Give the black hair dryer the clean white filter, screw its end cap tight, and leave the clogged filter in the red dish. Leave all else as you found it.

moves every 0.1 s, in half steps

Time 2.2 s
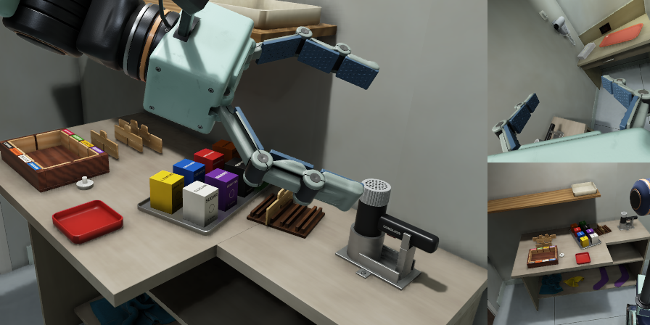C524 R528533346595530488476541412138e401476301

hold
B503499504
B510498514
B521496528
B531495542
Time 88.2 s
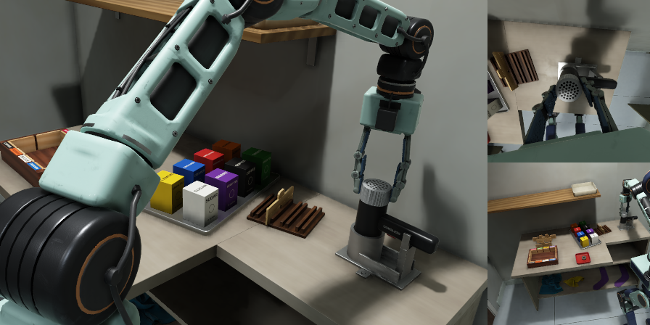C524 R569598452500600501588500453060e498510402

hold
hold
R502500499500496500500
R502500499500468500500
R500500500500436500500
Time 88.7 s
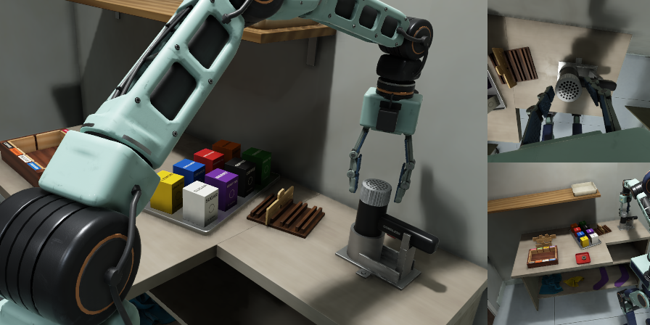C524 R569598452500600501594500467073e498510402

R500500500499412498500
R500500500500400500500
R500500500500392500500
R501498502500390500500
R498500501500392500500
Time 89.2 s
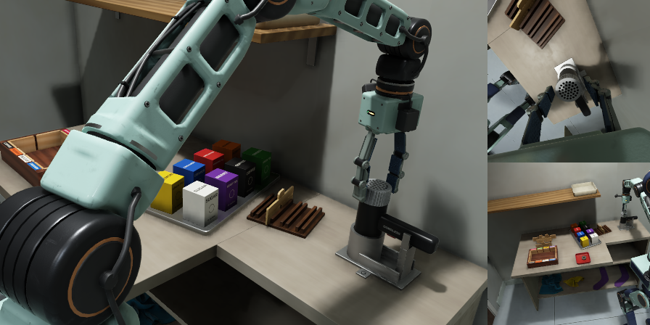C524 R569598452501600501581499559073e502508398

R500500500500392500500
R500500500500392500500
R500498500500390500500
R500500500500392500500
R500500500500392500500
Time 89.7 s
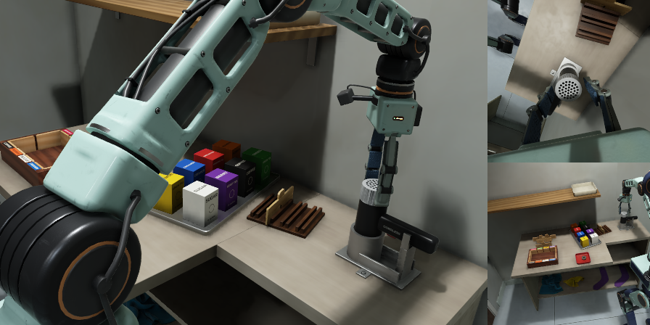C524 R569598452501600501491499600073e506507393

R500500500500392500500
R500500500500392500500
R500500500500392500500
R500500500500396500500
R500500500500412500500
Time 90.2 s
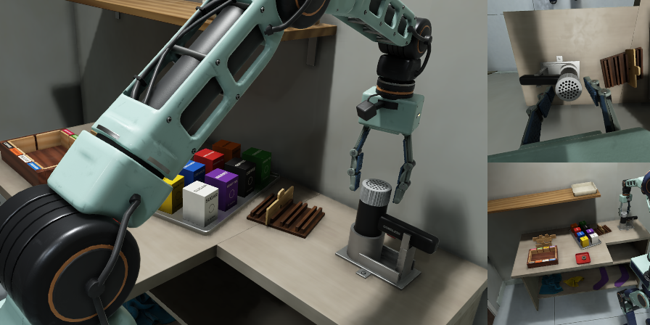C524 R569598452501600501412500547073e510506388

R500500500500434500500
R500500500500464500500
R498500501500488500500
hold
hold
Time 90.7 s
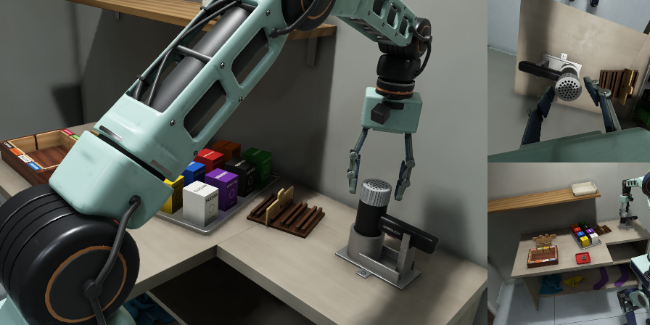C524 R569598452500600501403500525073e512507387

R500500500500500500480
hold
hold
hold
R502500499500504500500
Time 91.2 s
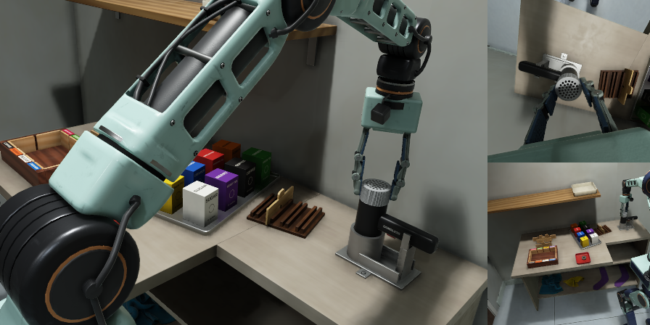C524 R569598452501600501403500525054e512507387

R502500499500522500500
R499502498498544501500
R500502500500572500496
R500502500500596500500
R499502498500606500500
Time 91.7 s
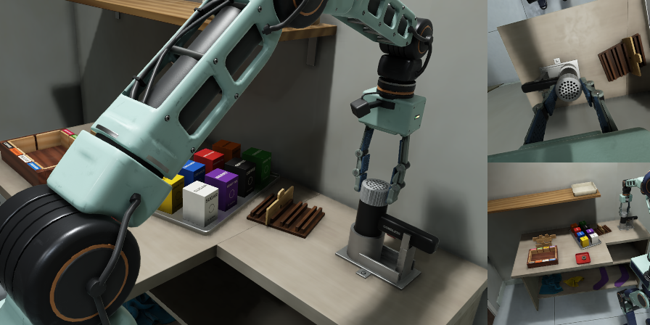C524 R569598452500600501434499575055e510507389

R500502500500610500500
R500500500500612500500
R500500500500612500500
R500500500500610500507
R500502500500612500500
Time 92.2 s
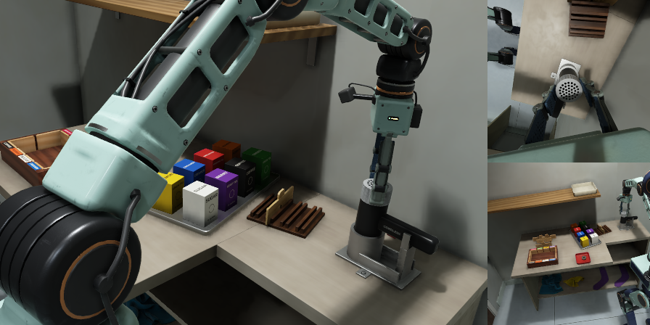C524 R569598452501600502529498596055e505507394

R500502500501610502506
R498502501501610502500
R500502500501610502500
R502502499500612500500
R500502497500608500500
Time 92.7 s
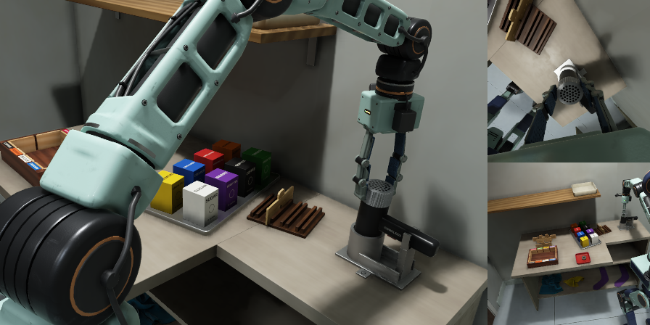C524 R568598453501600502596499527055e501508398

R499502496500594500500
R501502494502574499500
R498502497502550499490
R498502497500534500500
R498502497500526500500
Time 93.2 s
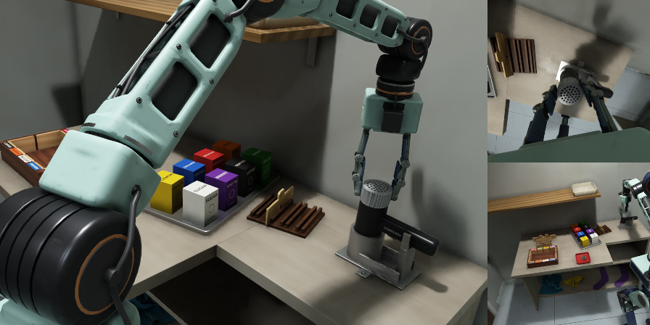C524 R569598453501600502598500478054e499509401

R499502496500524500500
R498502494500524500500
R497502492502522499500
R497502492499520498500
hold
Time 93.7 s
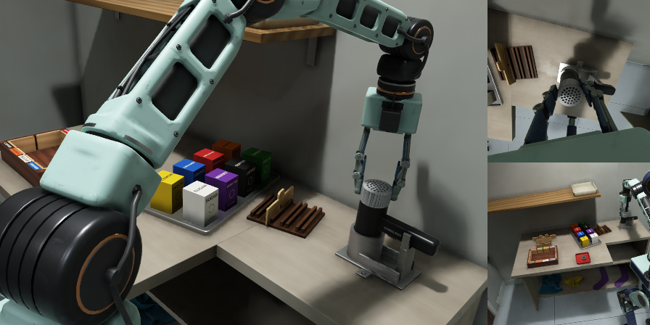C524 R569598453501600502595500468054e499510401

hold
R496502491499510498528
hold
hold
hold
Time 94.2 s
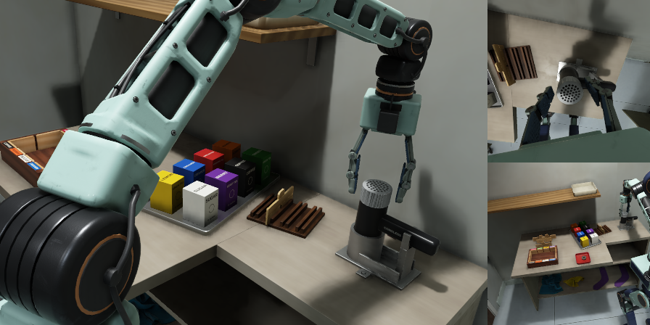C524 R569598452501600502593499465082e498509401

hold
hold
R500496500
R500480500
R496460498
